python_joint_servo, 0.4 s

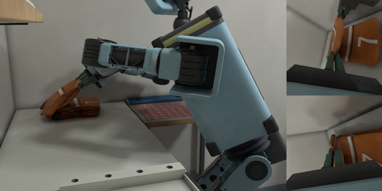R joints 79 42 -37 99 -136 64 -77, 685 -261 963, 77 23 -59, -52 -30 -80, 6. L joints 125 -5 -105 85 37 -75 29, 608 -130 965, 85 -12 -52, -53 -29 -80, 6. Torso joints 386. Base. Camera -13 1209 1251, 23 -95 -23, -97 -23 -1
right.servo_j([1.371, 0.734, -0.652, 1.731, -2.370, 1.121, -1.343])
right.gripper.move(0.006)
left.servo_j([2.176, -0.092, -1.825, 1.488, 0.639, -1.307, 0.502])
left.gripper.move(0.006)
torso.move(0.386)
base.move(0.000, 0.000, 0.000)

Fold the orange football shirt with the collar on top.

right.servo_j([1.276, 0.799, -0.629, 1.807, -2.377, 1.065, -1.316])
right.gripper.move(0.004)
left.servo_j([2.143, -0.131, -1.851, 1.511, 0.599, -1.350, 0.562])
left.gripper.move(0.003)
torso.move(0.385)
